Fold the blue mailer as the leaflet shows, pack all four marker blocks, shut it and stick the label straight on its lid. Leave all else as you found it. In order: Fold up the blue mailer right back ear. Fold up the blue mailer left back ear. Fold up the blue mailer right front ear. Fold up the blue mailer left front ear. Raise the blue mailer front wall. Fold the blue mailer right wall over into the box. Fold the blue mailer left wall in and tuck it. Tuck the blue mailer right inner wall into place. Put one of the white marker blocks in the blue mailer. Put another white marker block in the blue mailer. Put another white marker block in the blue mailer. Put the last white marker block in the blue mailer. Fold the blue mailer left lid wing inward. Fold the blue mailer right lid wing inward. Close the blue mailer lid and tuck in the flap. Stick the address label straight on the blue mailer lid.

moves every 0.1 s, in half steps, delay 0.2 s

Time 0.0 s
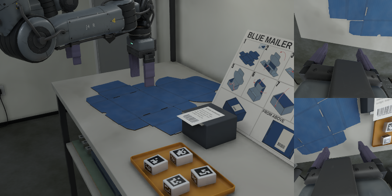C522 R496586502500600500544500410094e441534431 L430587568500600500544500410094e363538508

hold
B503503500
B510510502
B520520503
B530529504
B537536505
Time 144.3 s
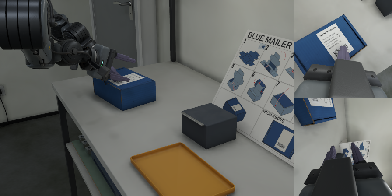C522 R487581515573543553534409525050e447523411 L472602555565576490484500401000e376524615

L483430513
L466426541e465452552
L444448564500500500540e452434562
L432464574500500500540
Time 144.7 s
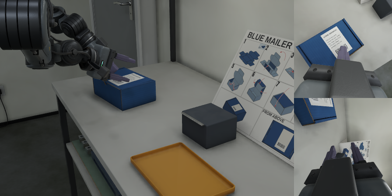C522 R487581515573543553534409525050e447523411 L468591559564576490484500401000e371518622

L428472575500500500540
L431474577500500500540
L431474577500500500540
L431472579500500500534
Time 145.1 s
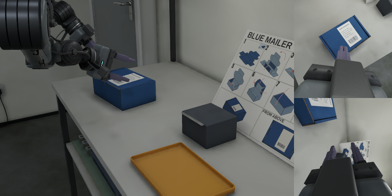C522 R487581515573543554534410525050e448523411 L453584576564577490484500401016e359500634

L435476571
L461486543
hold
R501500498 L501500498
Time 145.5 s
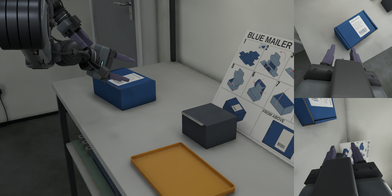C522 R487581515573543554534409525050e448523411 L440579590563577490484500401050e351482641

hold
hold
hold
hold
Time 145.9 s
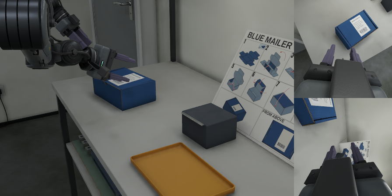C522 R487581515573543553534409525050e447523411 L440579590564577490484500401050e351481641

hold
hold
hold
hold
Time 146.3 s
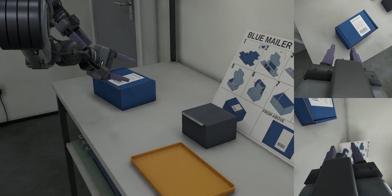C522 R487581515573543553534410525050e447523411 L440579590564577490484500401050e351482641

hold
hold
hold
hold
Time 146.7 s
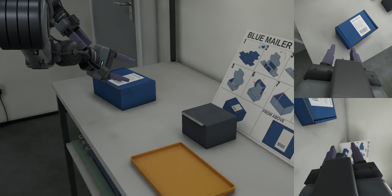C522 R487581515573543553534410525050e447523411 L440579590564577490484500401050e351482641

done
